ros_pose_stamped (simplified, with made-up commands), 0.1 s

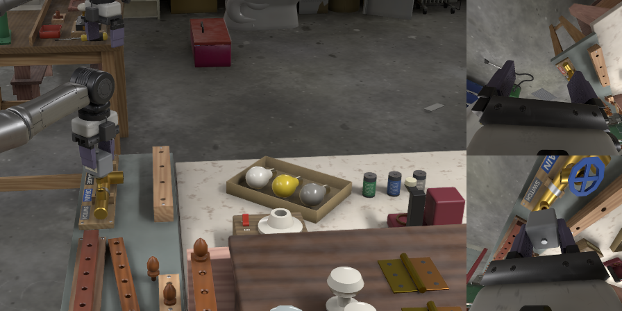R 444 -337 156, 0 0 -100, 68 73 0, 44. L 445 151 283, 0 -2 -100, 67 -74 2, 94. Base. Camera 588 -1935 927, 9 90 -44, 100 -10 0
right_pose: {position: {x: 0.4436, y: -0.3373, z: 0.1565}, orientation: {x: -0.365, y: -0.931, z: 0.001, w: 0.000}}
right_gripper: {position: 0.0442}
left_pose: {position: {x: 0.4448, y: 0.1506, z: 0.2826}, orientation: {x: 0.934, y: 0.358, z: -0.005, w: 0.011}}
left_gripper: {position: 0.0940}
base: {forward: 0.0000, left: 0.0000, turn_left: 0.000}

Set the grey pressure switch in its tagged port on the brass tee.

right_pose: {position: {x: 0.4442, y: -0.3377, z: 0.1471}, orientation: {x: -0.366, y: -0.931, z: 0.001, w: -0.001}}
right_gripper: {position: 0.0331}
left_pose: {position: {x: 0.4449, y: 0.1504, z: 0.2827}, orientation: {x: 0.934, y: 0.358, z: -0.005, w: 0.011}}
